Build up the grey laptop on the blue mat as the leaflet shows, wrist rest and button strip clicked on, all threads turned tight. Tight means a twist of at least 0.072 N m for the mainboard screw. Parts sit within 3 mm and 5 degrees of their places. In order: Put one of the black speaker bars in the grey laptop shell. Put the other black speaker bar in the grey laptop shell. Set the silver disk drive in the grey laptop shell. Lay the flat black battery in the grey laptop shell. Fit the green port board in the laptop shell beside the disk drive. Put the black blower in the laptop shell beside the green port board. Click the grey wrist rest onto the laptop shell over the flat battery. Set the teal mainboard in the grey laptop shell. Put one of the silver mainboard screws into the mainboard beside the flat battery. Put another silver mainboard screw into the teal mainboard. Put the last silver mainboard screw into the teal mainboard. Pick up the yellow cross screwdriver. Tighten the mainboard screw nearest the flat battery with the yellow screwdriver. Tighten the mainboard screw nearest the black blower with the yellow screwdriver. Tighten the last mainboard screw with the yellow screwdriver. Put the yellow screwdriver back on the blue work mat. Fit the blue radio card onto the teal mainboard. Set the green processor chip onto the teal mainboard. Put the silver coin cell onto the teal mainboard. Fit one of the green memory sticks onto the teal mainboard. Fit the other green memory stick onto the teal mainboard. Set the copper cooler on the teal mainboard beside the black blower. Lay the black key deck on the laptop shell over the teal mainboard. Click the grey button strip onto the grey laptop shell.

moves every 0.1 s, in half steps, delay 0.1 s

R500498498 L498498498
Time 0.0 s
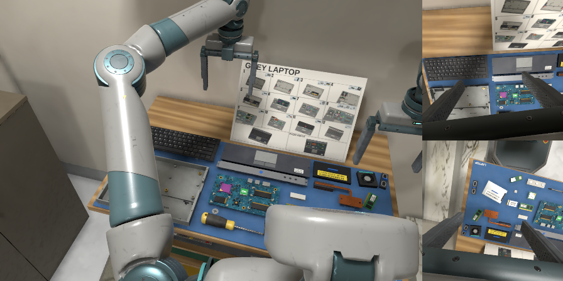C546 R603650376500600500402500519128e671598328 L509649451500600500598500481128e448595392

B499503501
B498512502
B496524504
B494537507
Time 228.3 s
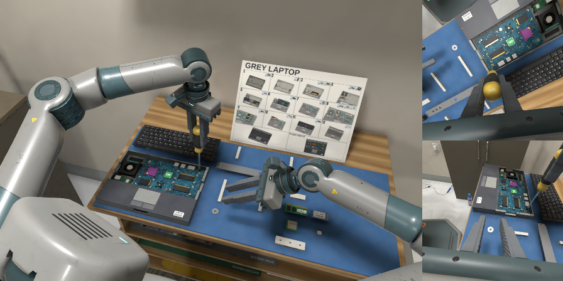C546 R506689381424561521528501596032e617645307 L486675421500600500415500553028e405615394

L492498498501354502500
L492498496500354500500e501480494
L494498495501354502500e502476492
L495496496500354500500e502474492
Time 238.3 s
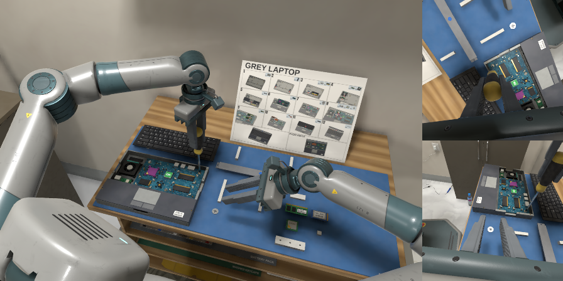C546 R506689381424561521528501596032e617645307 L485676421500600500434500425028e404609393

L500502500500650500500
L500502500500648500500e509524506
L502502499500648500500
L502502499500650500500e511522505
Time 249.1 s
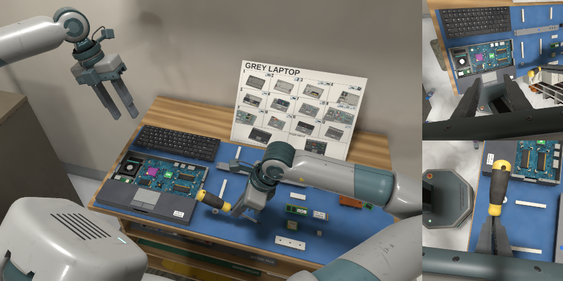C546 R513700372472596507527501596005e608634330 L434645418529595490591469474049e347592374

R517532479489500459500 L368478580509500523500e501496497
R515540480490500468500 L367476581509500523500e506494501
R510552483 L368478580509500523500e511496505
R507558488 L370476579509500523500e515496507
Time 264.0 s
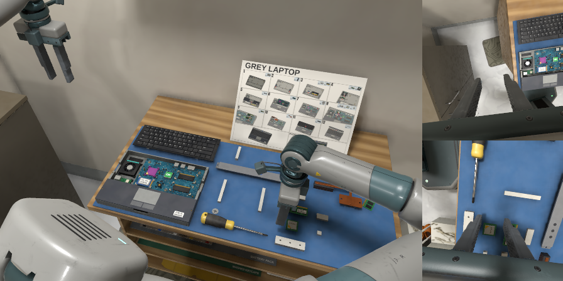C546 R549704373500600500527500596048e614634318 L384636449500600500596500472049e350591374

R528500488
hold
hold
hold
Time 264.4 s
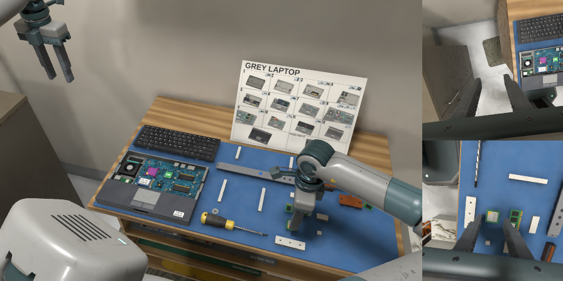C546 R556705370500600500527500596048e616636310 L384637450500600500596500472049e350591374

hold
hold
hold
R496498498
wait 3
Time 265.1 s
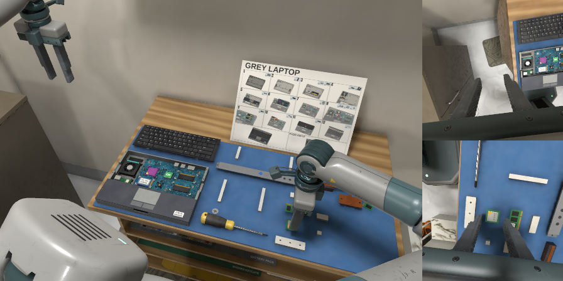C546 R556705370500600499527500596048e616636311 L384637450500600500596500472049e350591374

hold
R499518498
R499538498
R499550498
R499546498e501512504
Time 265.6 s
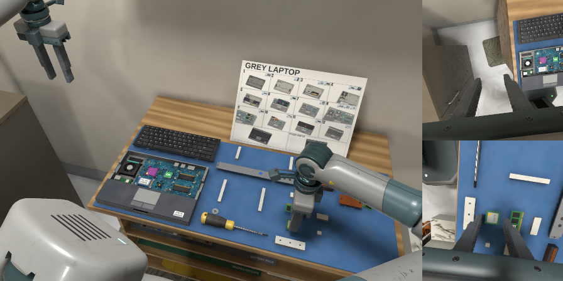C546 R556708370500600500527500596048e616637311 L384637450500600500596500472049e350591374

R499530498503500501500e498506504
hold
hold
hold
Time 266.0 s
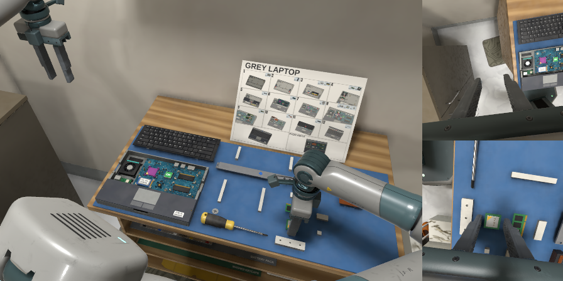C546 R556714370500600500527500596048e616638311 L384637450500600500596500472049e350590374

hold
R499498498500500500479
hold
hold
hold
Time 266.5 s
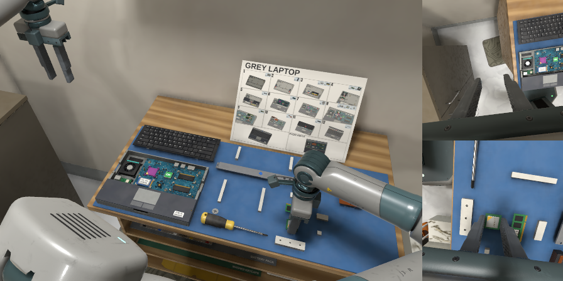C546 R556714370500600500527500596034e616638311 L384637450500600500596500472049e350590374

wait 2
R499466498500500500504
R496436501
R478406507
R456400518
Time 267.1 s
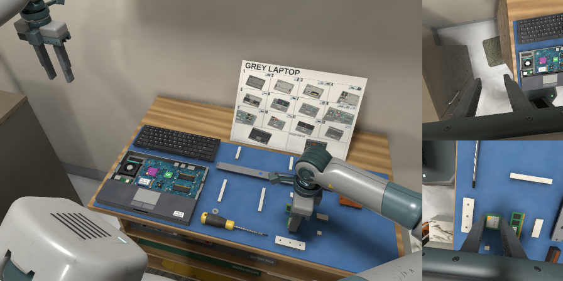C546 R556708370500600500528500596034e616637310 L384637450500600500596500472049e350590374

R423426533e466458589
R396458547e450462619
R377488555e436468636
R371502559e425480641
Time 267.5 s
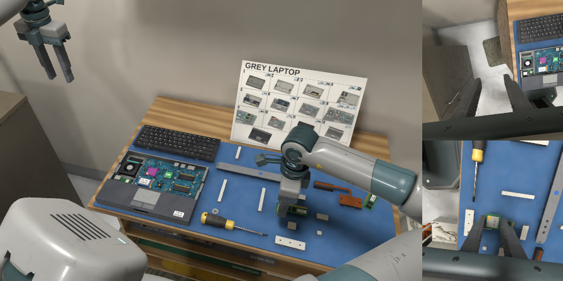C546 R544697376500600500528500596034e612631321 L384637450500600500596500472049e350590374

R368508559e418484636
R367510557e411490631
R367510557e402490625
R368510559
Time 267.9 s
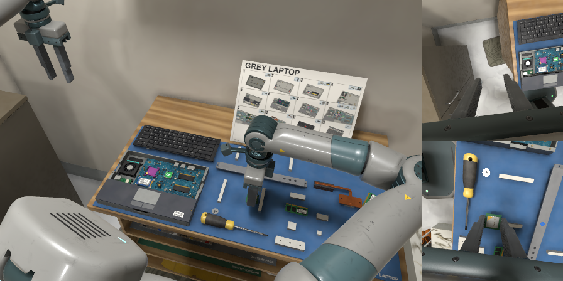C546 R523699385501600500528500596034e600628343 L384637450500600500596500472049e350590374

R368510559
R368510559
R370510558
R371510559e381504588
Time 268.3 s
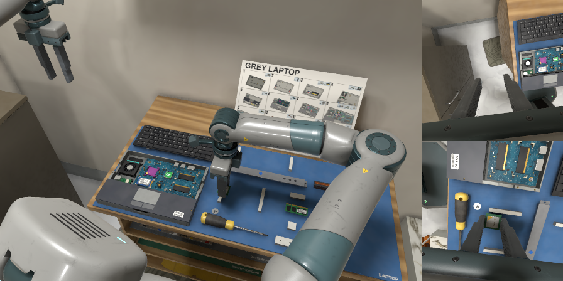C546 R503701395500600499528500596034e583627361 L384637450500600500596500472049e350591374

R369508560e378502581
R369510560e374504574
R368510559
R370510558
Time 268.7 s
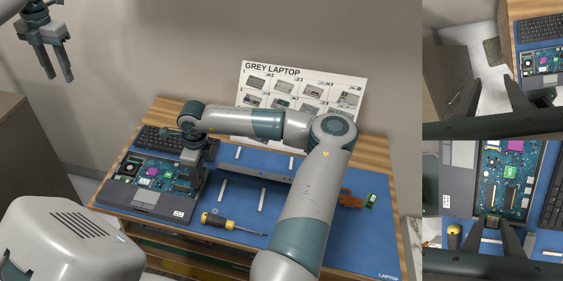C546 R482702404501600499528501596034e564627374 L384637450500600500596500472049e350590374

R370508558
R371508559
R374508557
R382508554
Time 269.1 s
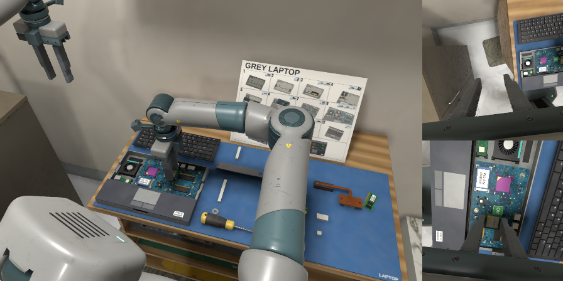C546 R461704414501600499528501596034e543629383 L383637450500600500596500472049e350590374

R406506543
R432504532
R464502518
hold
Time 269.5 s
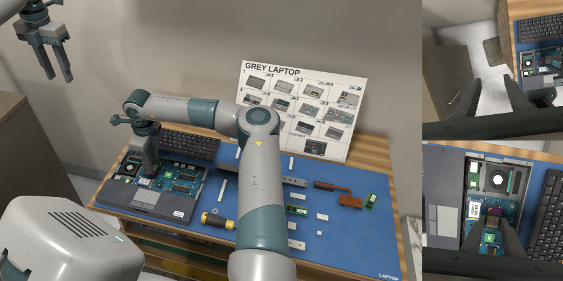C546 R446706420501600500528500596034e525631387 L383637450500600500596500472049e350590374

hold
hold
hold
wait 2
R503498498
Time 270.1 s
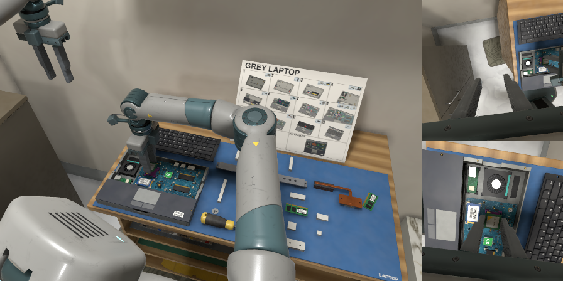C546 R444706421500600500527500596034e522631387 L383637450500600500596500472049e350590374

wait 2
R505510497
R505520497
R505526497
R503522498
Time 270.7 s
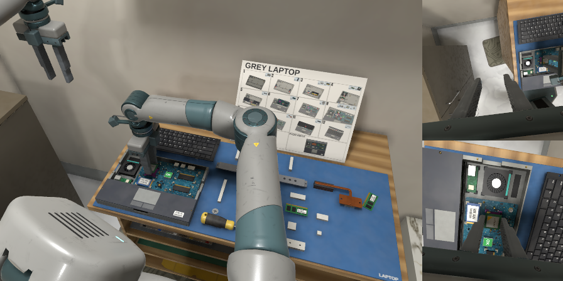C546 R445708421500600500527500596034e523632387 L383637450500600500596500472049e350590374

R502516499
R502512499
hold
hold
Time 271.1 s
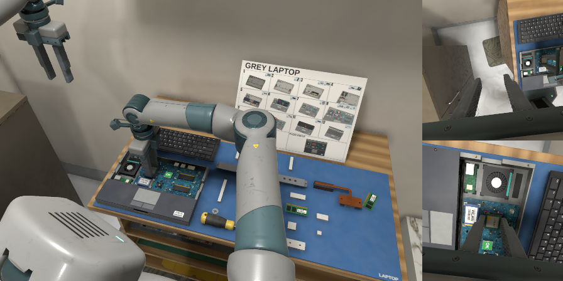C546 R445711421500600500527500596034e523634387 L383637450500600500596500472049e350590374

hold
hold
R502498496500500500510
R502498496500500500505
hold
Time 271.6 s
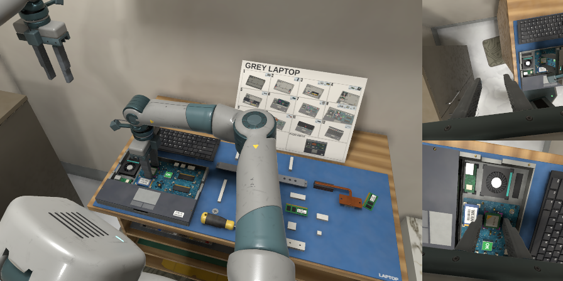C546 R445711421500600500527500596044e523635387 L383637450500600500596500472049e350590374

hold
R502482499
R502454499
R510428493500494500500
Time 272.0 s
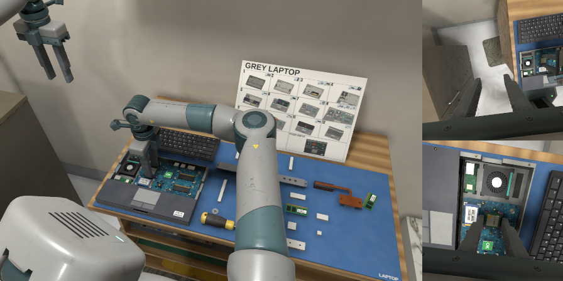C546 R445710421500600500527500596039e523634387 L383637450500600500596500472049e350590374

R525414480500484500500
R549430462500468500500
R578460444500450500500e585474483
R598490428498436501493
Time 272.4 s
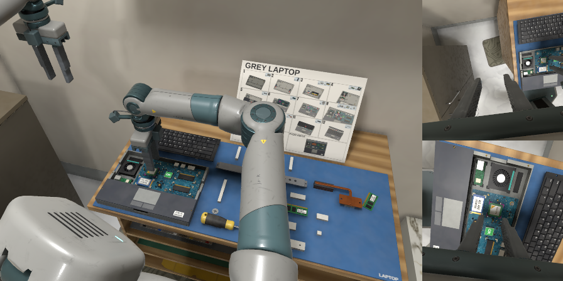C546 R451698417500600500514499599039e530627385 L383637450500600500596500472049e350590374

R611508422498428501500
R615514417498424501500
R617518415499424498500
R618518414499422498500
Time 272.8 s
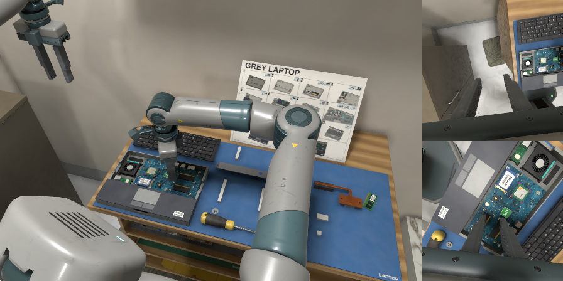C546 R466699407499600501479499598032e545627382 L384637450500600500596500472049e350590374

R618520414499422498500
R618520414497424499500
R615520414497424499500e616514433
R605516423499432498500e603516434
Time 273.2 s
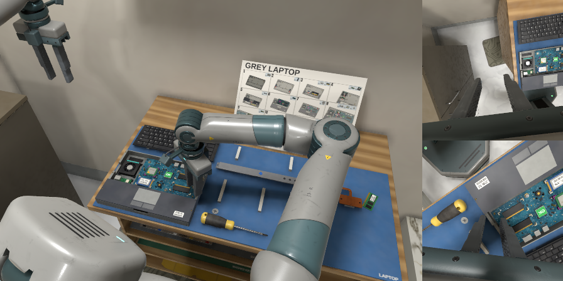C546 R485703394500600501441499581032e565630374 L383637450500600500596500472049e350590374

R585512437499444498500e578508444
R559508455499462498500
hold
R514502488
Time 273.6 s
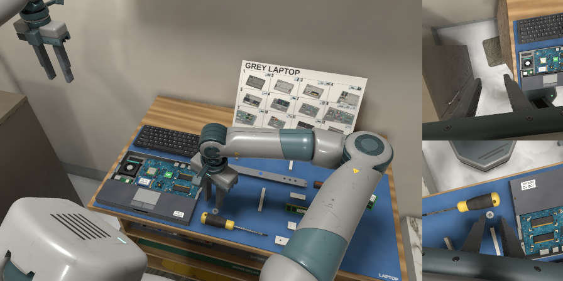C546 R498705384500600500420499560032e580632364 L384637449500600500596500472049e350591374

hold
hold
hold
R501522497500498500500
R498546497500496500500
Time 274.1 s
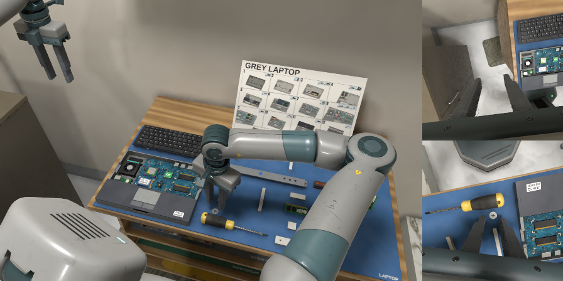C546 R499705384500600500419500558032e581632363 L384637450500600500596500472049e350591374

R498560497
R499554498
R499536498
hold
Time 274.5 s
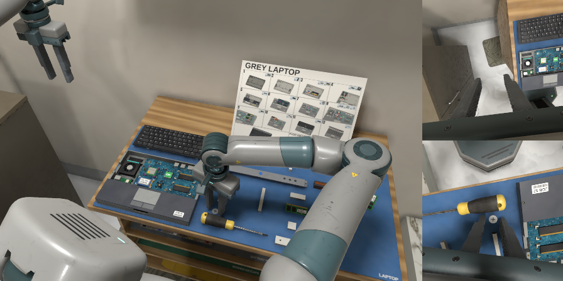C546 R499713384500600500418500557032e581637364 L384637450500600500596500472049e350591374

hold
R501500497
hold
R501498497500500500480
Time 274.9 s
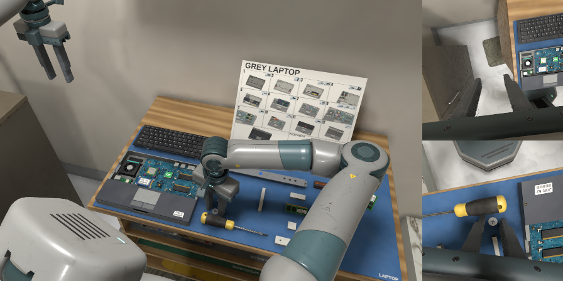C546 R499715384500600500418500557032e581639364 L384637450500600500596500472049e350591374

hold
hold
hold
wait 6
R499468498
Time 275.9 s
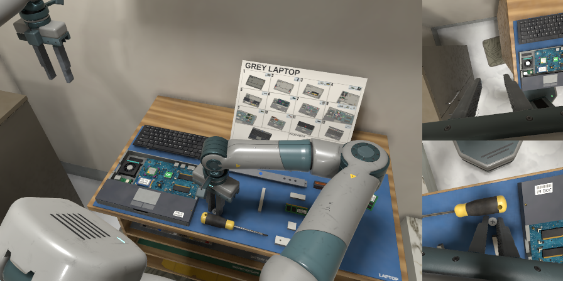C546 R499715383500600500418500557018e581639364 L384637450500600500596500472049e350591374

R497438499
R489406505500502500500
R475398510500510500500e475434513
R449420525500536500500
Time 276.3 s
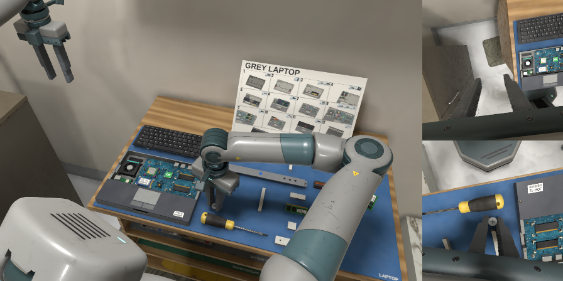C546 R498706384500600500418500557018e580635364 L384637450500600500596500472049e350591374

R422454539500564500500
R397490551500586500500
R383510559500594500500
R375522561501598502500
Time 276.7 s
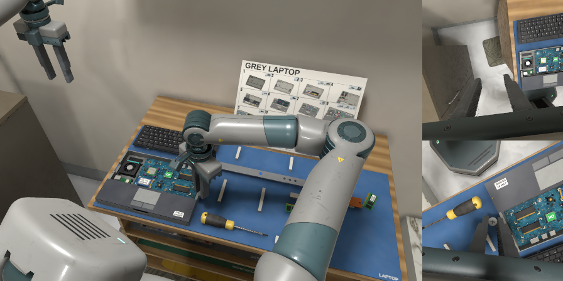C546 R486699390500600499441501581018e570627370 L384637450500600500596500472049e350591374

R373524562503598501500e376508560
R376526563503598501500e372508554
R379524561503596501500e378508545
R396522554503582501500
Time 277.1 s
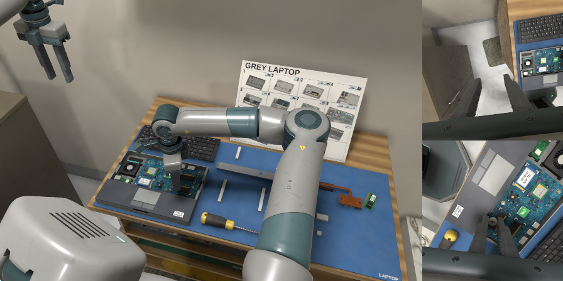C546 R466702400501600499491501600018e550628380 L384637450500600500596500472049e350590374

R419516541503566501500
R449510525503540501500
hold
R492500503501508502500
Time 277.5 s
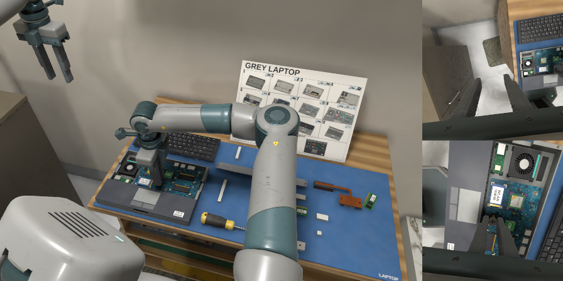C546 R453705407501600499525500597018e535629385 L383637450500600500596500472049e350590374

R500498500501502502500
R502498499
hold
hold
hold
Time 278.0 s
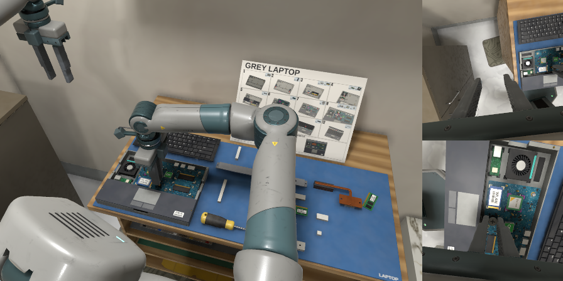C546 R452705407500600500527500596018e534629385 L383637450500600500596500472049e350590374

R503498498
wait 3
R502510496
R502522496500502500500
R502526496
R502522499
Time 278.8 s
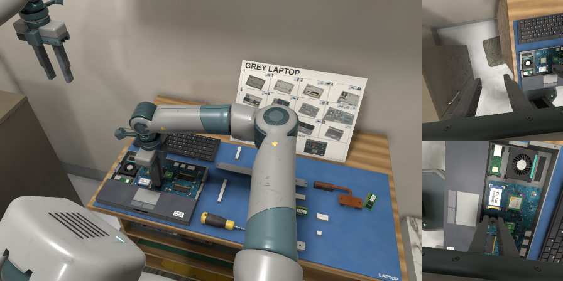C546 R453707407500600500527500596018e534630385 L383637450500600500596500472049e350590374

R502516499
R502514499
hold
hold
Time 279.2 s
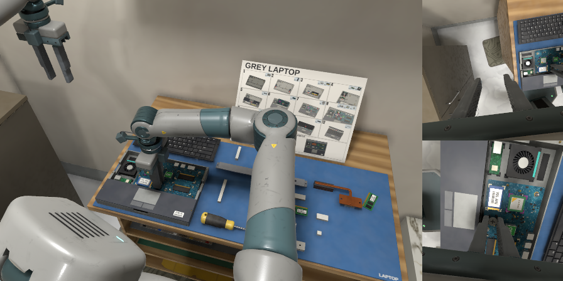C546 R453710407500600500528500596018e534632385 L383637450500600500596500472049e350590374

hold
hold
R502498496500500500510
R502498496500500500507
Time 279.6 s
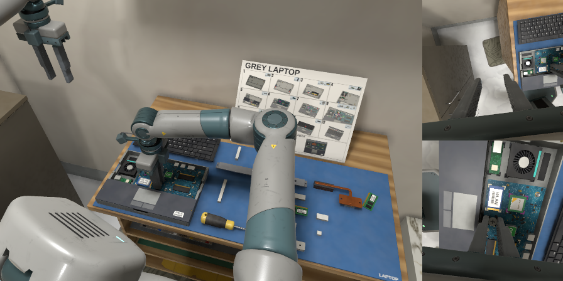C546 R453711407500600500528500596018e534632385 L383637450500600500596500472049e350590374

hold
hold
R502494499
R502468499
R506440498
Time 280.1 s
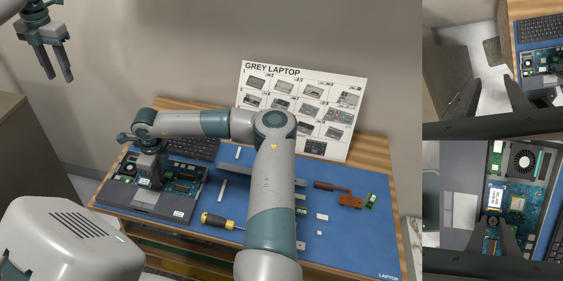C546 R453711407500600500528500596025e534632385 L383637450500600500596500472049e350590374

R529420492
R558418485
R593442477
R619472472500500500519
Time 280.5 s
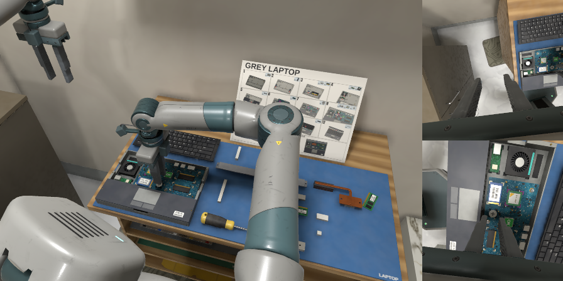C546 R456701406500600500528500596025e538627384 L383637450500600500596500472049e350590374

R634496469e624498454
R639506466e628506446
R639510466e628508439
R639510466e622510434
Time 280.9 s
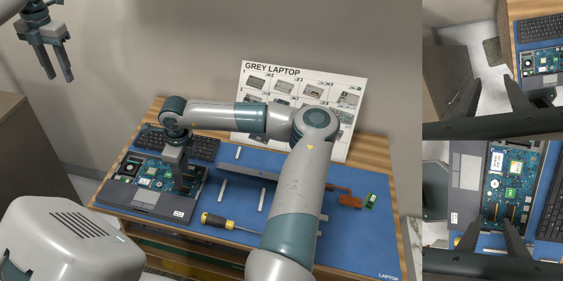C546 R475698402500600500528500596044e557625377 L384637450500600500596500472049e350590374

R639510466
R640510467
R640510467
R640510467
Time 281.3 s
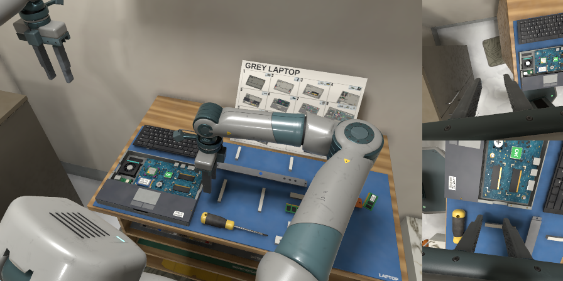C546 R497700397500600500528500596044e576626366 L384637450500600500596500472049e350590374

R639510466
R639510466e595516398
R639510466e589512393
R639510466
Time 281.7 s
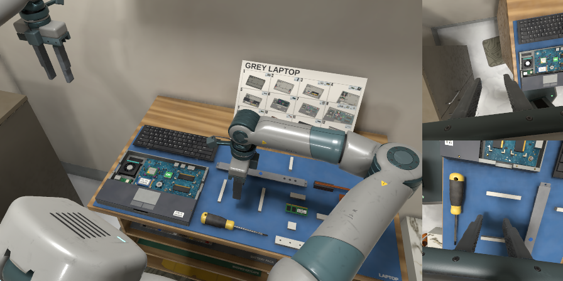C546 R519702393500600500528500596044e594630351 L384637450500600500596500472049e350590374

R639510466
R637508467
R634510469
R625508470
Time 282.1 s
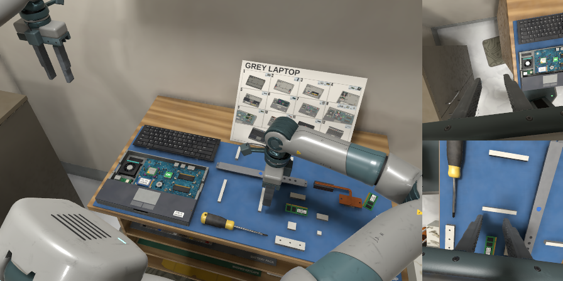C546 R541703388500600500528500596044e607632333 L384637450500600500596500472049e350591374

R604508475e537512419
R576504480
R543502488
R520500494
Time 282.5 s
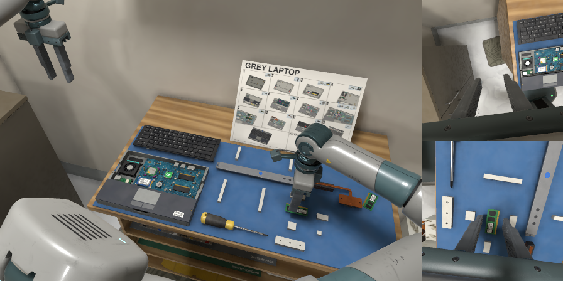C546 R559705384499600500528500596044e614635318 L384636449500600500596500472049e350590374

hold
hold
hold
hold
hold
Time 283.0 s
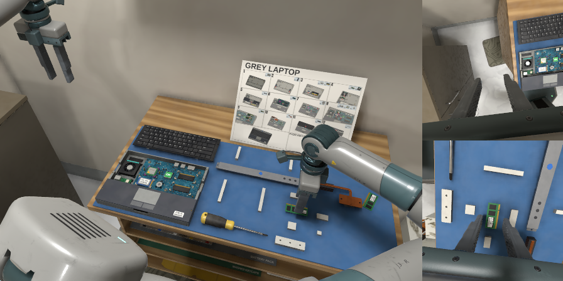C546 R562705384500600500528500596044e614635316 L384637450500600500596500472049e350590374

R497496499
R494496499
hold
hold
hold
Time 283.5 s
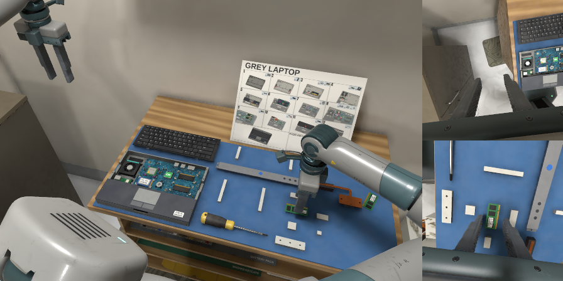C546 R562705384500600500528500596044e614635317 L384637450500600500596500472049e350590374

R499498498
hold
R499502498
R499520498500498500500
R501540497
R499550496
R499546496
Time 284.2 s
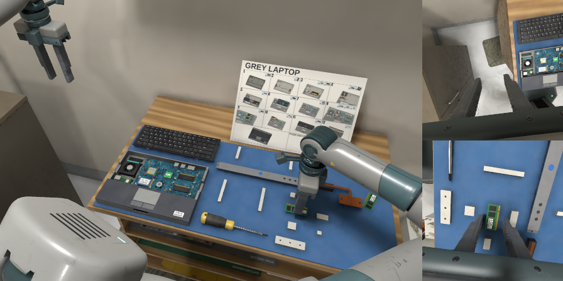C546 R562707384500600500527500596044e614636317 L384637450500600500596500472049e350590374

R499530498
hold
hold
hold
